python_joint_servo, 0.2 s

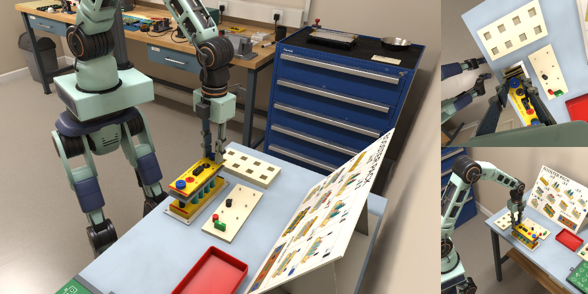R joints -14 31 0 105 0 45 97, 499 116 963, 0 0 -100, 99 13 0, 32. Torso joints 403. Base. Camera 1076 -355 1488, -63 54 -56, 64 77 3
arm.servo_j([-0.240, 0.541, 0.003, 1.826, -0.005, 0.778, 1.689])
arm.gripper.move(0.032)
torso.move(0.403)
base.move(0.000, 0.000, 0.000)

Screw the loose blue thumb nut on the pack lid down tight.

arm.servo_j([-0.150, 0.543, 0.118, 1.827, -0.091, 0.778, 1.251])
